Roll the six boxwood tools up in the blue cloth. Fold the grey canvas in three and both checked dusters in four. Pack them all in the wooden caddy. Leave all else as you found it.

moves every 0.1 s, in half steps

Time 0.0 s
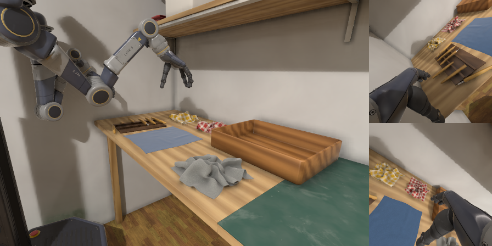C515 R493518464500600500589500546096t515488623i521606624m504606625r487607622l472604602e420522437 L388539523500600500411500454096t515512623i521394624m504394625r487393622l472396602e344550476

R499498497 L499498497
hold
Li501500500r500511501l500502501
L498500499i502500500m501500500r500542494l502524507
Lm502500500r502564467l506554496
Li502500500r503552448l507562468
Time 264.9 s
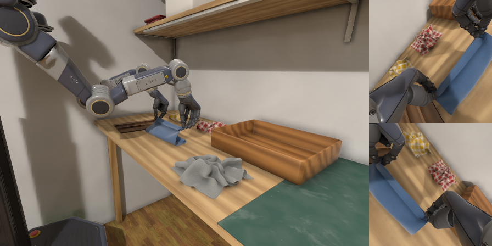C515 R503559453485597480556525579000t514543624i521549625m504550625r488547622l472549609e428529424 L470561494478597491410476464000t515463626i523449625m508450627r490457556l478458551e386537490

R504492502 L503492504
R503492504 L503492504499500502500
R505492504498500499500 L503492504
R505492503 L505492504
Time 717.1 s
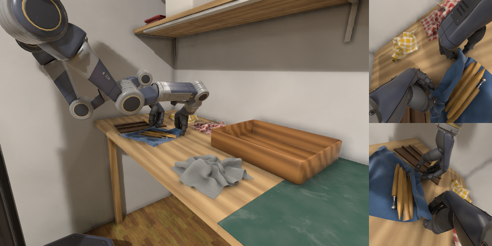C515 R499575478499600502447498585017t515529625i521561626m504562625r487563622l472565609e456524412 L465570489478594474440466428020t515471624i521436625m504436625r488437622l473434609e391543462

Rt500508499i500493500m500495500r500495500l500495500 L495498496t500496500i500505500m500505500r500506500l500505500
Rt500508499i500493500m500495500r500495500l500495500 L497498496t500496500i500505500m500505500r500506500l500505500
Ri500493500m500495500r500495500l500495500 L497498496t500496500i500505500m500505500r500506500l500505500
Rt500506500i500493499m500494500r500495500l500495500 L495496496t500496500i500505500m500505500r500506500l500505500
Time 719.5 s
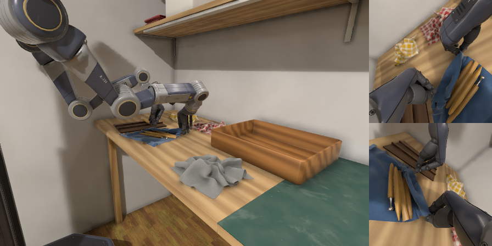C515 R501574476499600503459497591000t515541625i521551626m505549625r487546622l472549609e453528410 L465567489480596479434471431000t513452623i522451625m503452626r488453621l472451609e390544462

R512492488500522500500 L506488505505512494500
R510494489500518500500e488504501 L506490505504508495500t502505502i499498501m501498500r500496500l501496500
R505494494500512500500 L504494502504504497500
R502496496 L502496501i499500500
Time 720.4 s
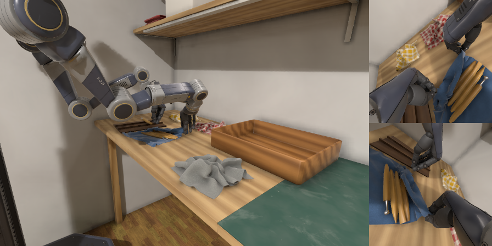C515 R504573474499600503472497596000t515541625i521551626m505549625r487546622l472549609e450529409 L467565491482597484428476435000t514455623i522448626m503450625r488449621l473447609e390544463

Lm500499500
Lt500500499
Li500502499
hold
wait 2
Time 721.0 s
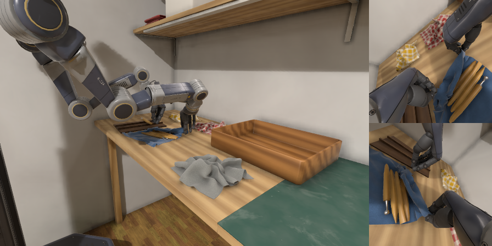C515 R504573474499600503472497596000t515541625i521551626m505549625r487546622l472549609e450529409 L467565491482597484428476434000t514455622i523449626m503450625r488449621l473447609e390544463

L501500498497498501500i500501500r500499500
L504502497496496505500t500507501i500495501m499493501r500494501l499494501
L505502498494494508500t500518502i501486502m499486501r500490500l498487501
R500498500 L505504498491492509500t500523501i501484500m499478502r500480501l499483500
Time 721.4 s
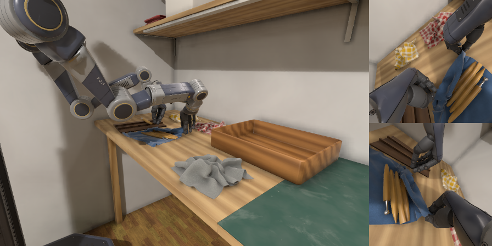C515 R504572474499600503472497596000t515541625i521551626m505549625r487546622l472549609e450529409 L468566490479596480431471433003t514461623i523444627m503444626r488444622l472442610e392543463

L505504498493494505500t500518501i500484500m501485500r500485500l500489500
L502506496496496505500t500509500i498490499l501492499
L502506496i498495499r500497499l501495499
L499508497t501500500
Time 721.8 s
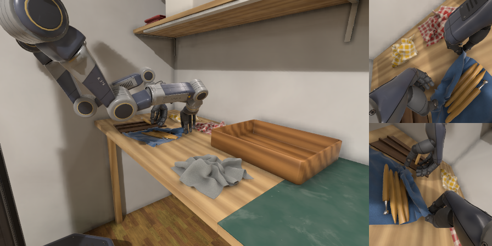C515 R504572475499600503472497596000t515541625i521551626m505549625r487546622l472549609e451529409 L469567490476594476435466432035t514478624i522428626m504429626r488429622l472429609e395541464

L498510499
L498512499
L498510499t501499501i499501500
L498510499
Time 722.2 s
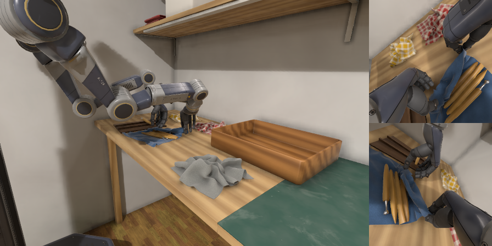C515 R504572475499600503472497596000t515541625i521551626m505549625r487546622l472549609e451529409 L468570490476594476435466432034t515478624i521428626m504429626r487429621l472427609e394542464

L498510499
L498508499m500500499
L498506499
L499506497
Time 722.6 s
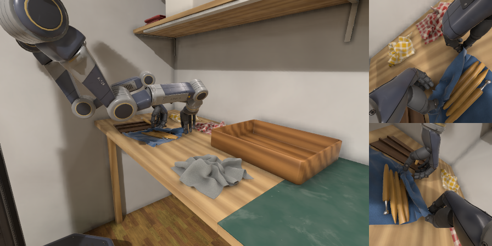C515 R504572475499600503472497596000t515541625i521551626m505549625r487546622l472549609e451529409 L468571490476594476435466432033t515477625i521429626m504429625r487429621l472427609e393542463

hold
hold
hold
L496498498497500501500t500497500i500503500m500502500r500502500l500503500
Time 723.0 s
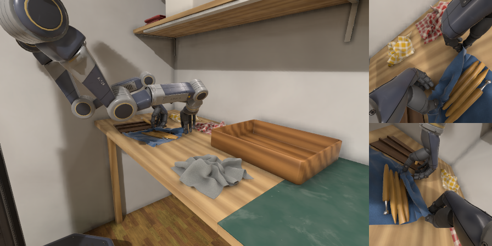C515 R504572475499600503472497596000t515541625i521551626m505549625r487546622l472549609e451529409 L468572490476594476435466432033t515477625i521429626m504429625r487429621l472427609e393542463

L496500498496500505500t500494500i500506500m500504500r500505500l500506500
L497500496495500506500m500504500
L495498496493500505500t500495500i500506500m500504500r500504500l500505500
L495498496493500505500t500495500i500506500m500504500r500504500l500505500
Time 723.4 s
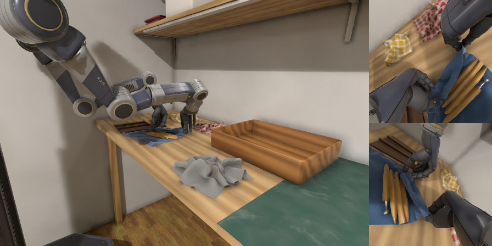C515 R504572475499600503472497596000t515541625i521551626m505549625r487546622l472549609e451529409 L468572489473592472436461434022t515471625i521435626m504433625r487434621l472433609e395541464

L495498496495500506500t500495500i500506500m500504500r500504500l500505500
L495500496495500506500t500495500i500506500m500505501r500504500l500504500
L495500496496500505500t500495500i500506500r500505500l500504500
L495496496496500503500t500495500i500506500m500505500l500504500
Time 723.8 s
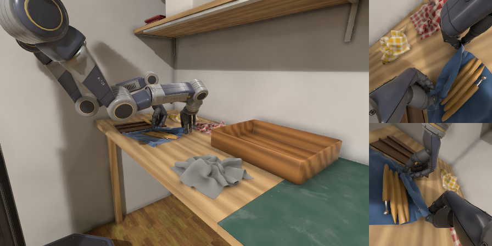C515 R504572475499600503472497596000t515541625i521551626m505549625r487546622l472549609e451529409 L467572488469589468438455436010t515466625i521442626m504438626r487439621l472438609e396540465

L495496496t500495500i500507500m500506500r500505500l500504500
L494496495504500495500t500495499i500507499m500506499r500505500l500505500
L493496492508500493500t500494499i500508498m500506499r500505500l500504500
L495496493508500493500t500494500m500506500r500505500l501505500
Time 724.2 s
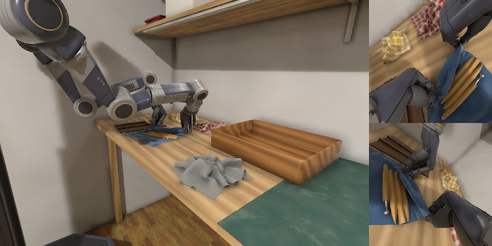C515 R504572475499600503472497596000t515541625i521551626m505549625r487546622l472549609e451529409 L466572487471591470437458435001t515462625i521448626m504445625r487445621l472444609e394542464

L497498496504500495500t500495500r500505500l501505500
L498498499t500499499i500503499m501506500r500505500l500505500
L498498499501500498500t500494498i500503499m501503499r500506500l500505500
Lt502480493i499510496m501505497l500503500
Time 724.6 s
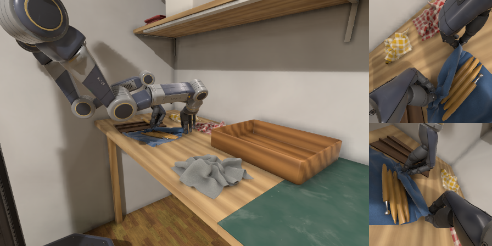C515 R504572475499600503472497596000t515541625i521551626m505549625r487546622l472549609e451529409 L466571487473592472436461434000t515464626i521449626m504449626r487451622l472450609e393542463

Lt503467486i498516493m500507495
Lt505460480i497521490m501510494
hold
hold
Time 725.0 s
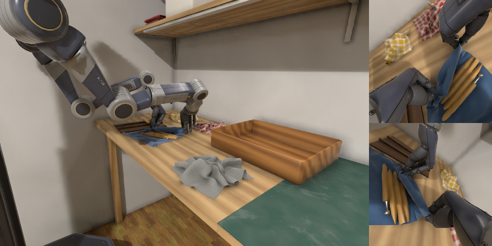C515 R504572475499600503472497596000t515541625i521551626m505549625r487546622l472549609e451529409 L466571487473592472436461434000t514459625i522448626m505450625r487453622l472451609e393542463

hold
Lm499509495
hold
hold
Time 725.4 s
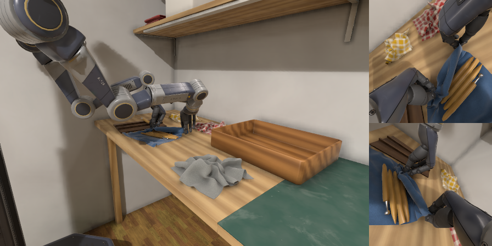C515 R504572475499600503472497596000t515541625i521551626m505549625r487546622l472549609e451529409 L466571487473592472436461434000t514459625i522448626m505450625r487453622l472451609e393542463

hold
hold
hold
hold
R499498497500506500500 L499494502504502497500
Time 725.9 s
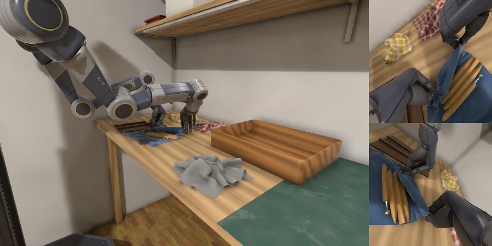C515 R504572475499600503472497596000t515541625i521551626m505549625r487546622l472549609e451529409 L466571487473592472436461434000t513458625i522448626m504450625r487453622l472451609e393542463

R503496495500510500500 L502488505506506496500
R505494494500514500500 L503482508507508495500
R507494495500516500500 L503480508508510493500
R507496495500516500500 L504482511509510491500
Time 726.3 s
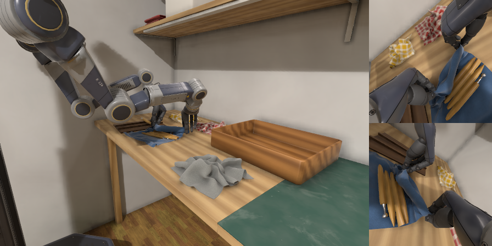C515 R505572474499600503480497598000t515541625i521551626m505549625r487546622l472549609e449531409 L467569489475594477432466435000t513458625i522448626m504450625r487453622l472451609e392543463

R507494495500516500500 L505484512507510490500
R507494495500518500500 L506486514507512490500
R510494494500518500500 L510488516506512492500
R512494495500518500500i498477489 L511490519506512492500
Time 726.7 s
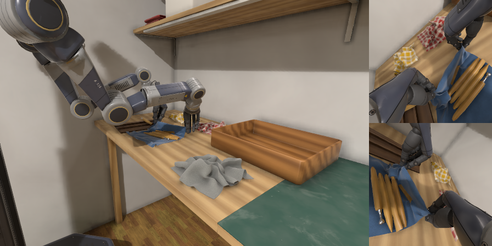C515 R508571473499600503495497600000t515541625i521551626m505549625r487546622l472549609e447532408 L469565493481597485423476441000t513458625i522448626m504450625r487453622l472451609e391543464

R512494495500520500500 L515492520507514490500
R512494495500518500500 L515494520507514490500
R512494495501516498500 L512492521506512492500
R510496494501514498500 L509494518505510494500
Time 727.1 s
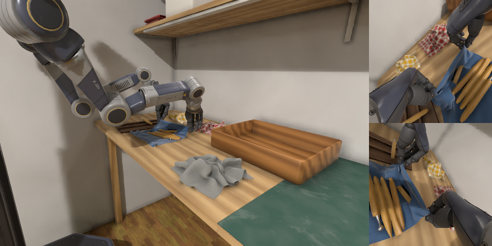C515 R510570472500600503507497600000t515541625i521551626m505549625r487546622l472549609e445533407 L472564497485599491417483447000t513458625i522448626m504450625r487453622l472451609e391543466

R507496495500510500500 L507496512503506495500
R504496495500506500500
L499498502
hold
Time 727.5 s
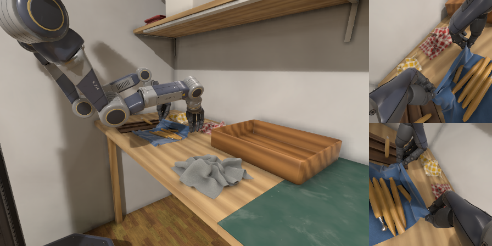C515 R511569471500600503514497599000t515541625i521551626m505549625r487546622l472549609e445533407 L474564499488599493415486450000t513458625i522448626m504450625r487453622l472451609e392542466

hold
hold
hold
hold
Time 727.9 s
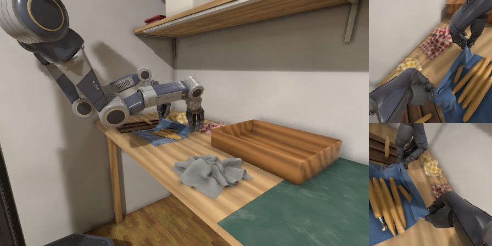C515 R511569471500600503514497599000t515541625i521551626m505549625r487546622l472549609e445533407 L474563499488599493415486450000t513458625i522448626m504450625r487453622l472451609e392542466

R499504502 L496494500504508497500
R497508505500502500500 L497490501505514494500
R497510507 L497486501503518493500
R494510508500502500500 L498484504504522491500
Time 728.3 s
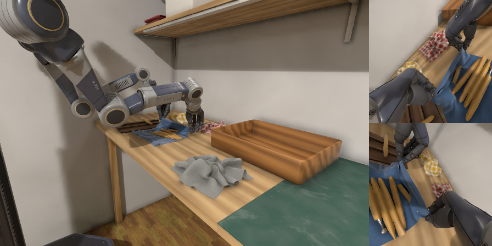C515 R511571473500600503515497599000t515541625i521551626m505549625r487546622l472549609e445533407 L474562500491600496410490458000t513458625i522448626m504450625r487453622l472451609e390543466

R494510508500502500500 L498484504503522488500
R494512508500502500500 L499484502503522490500
R494510508500502500500 L499486502502518492500
R497506505 L497488501503514493500
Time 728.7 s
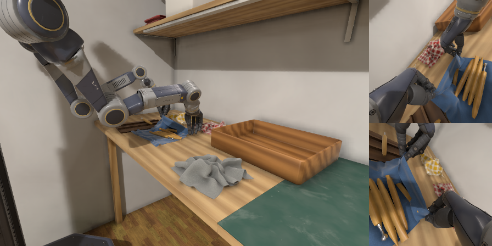C515 R510574475500600503517497599000t515541625i521551626m505549625r487546622l472549609e444534407 L475559501498600499404498472000t513458625i522448626m504449625r487453622l472451609e389543467

R499504502
L498496499
hold
R499498497
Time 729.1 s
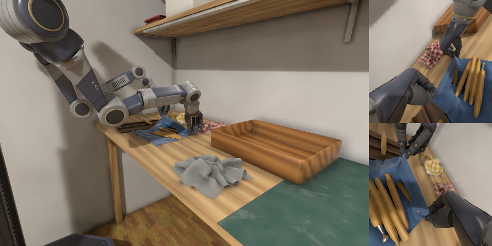C515 R510574475500600503517497599000t515541625i521551626m505549625r487546622l472549609e444533408 L475558501500600501403500475000t513458625i522448626m504449625r487453622l472451609e388544467

hold
Rt505535481i498479490m500492495r500501500l500501500
Rt503519491i499493497m500501498r500508500l499506500
Rt501497498i500507500m500511500r499515501l499513501
